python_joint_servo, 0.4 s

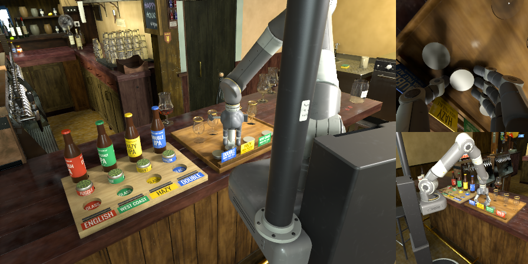R joints 35 41 40 115 -54 46 46, 549 -17 31, 1 0 -100, 90 -43 1, 54, tips 0 -40 176, 30 34 178, 0 38 178, -30 34 178. Torso joints 987. Base. Camera -376 403 622, 85 -25 -46, -29 -95 -4
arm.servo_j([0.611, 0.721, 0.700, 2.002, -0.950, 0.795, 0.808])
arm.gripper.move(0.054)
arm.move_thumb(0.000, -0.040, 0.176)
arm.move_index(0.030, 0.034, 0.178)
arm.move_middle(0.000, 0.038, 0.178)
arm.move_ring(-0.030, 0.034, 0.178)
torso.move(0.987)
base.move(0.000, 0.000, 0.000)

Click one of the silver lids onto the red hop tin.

arm.servo_j([0.610, 0.721, 0.699, 2.002, -0.951, 0.793, 0.810])
arm.gripper.move(0.055)
arm.move_thumb(0.000, -0.042, 0.176)
arm.move_index(0.030, 0.029, 0.178)
arm.move_middle(0.000, 0.037, 0.178)
arm.move_ring(-0.030, 0.028, 0.178)
